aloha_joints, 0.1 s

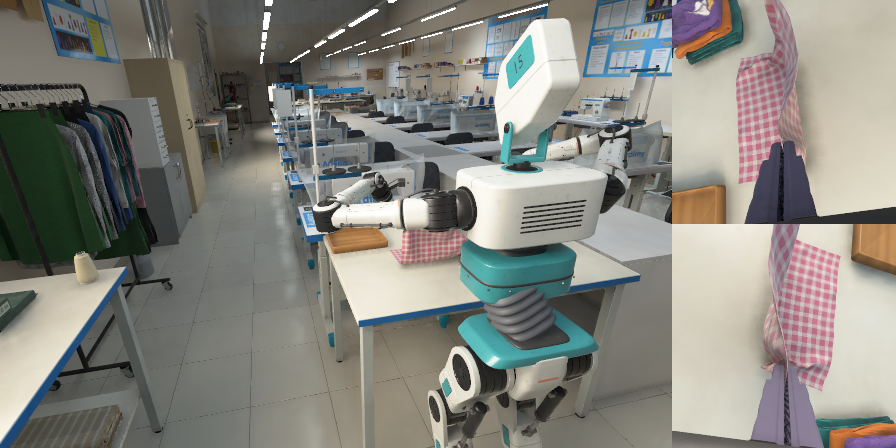R joints 120 49 -125 111 -76 49 -37, 489 -156 188, 24 33 -91, 97 -1 25, 2. L joints 73 60 -71 107 -81 63 -52, 490 158 187, 20 -55 -81, -97 1 -25, 2. Torso joints 356. Base. Camera -775 651 743, 91 -16 -37, -19 -98 -5
[1.276, 1.048, -1.247, 1.876, -1.417, 1.108, -0.910, 0.01, 2.097, 0.850, -2.186, 1.943, -1.324, 0.848, -0.652, 0.02, 0.356, 0.000, 0.000, 0.000]

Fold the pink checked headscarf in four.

[1.241, 1.085, -1.259, 1.938, -1.426, 1.082, -0.886, 0.02, 2.068, 0.877, -2.183, 2.002, -1.367, 0.855, -0.603, 0.04, 0.356, 0.000, 0.000, 0.000]
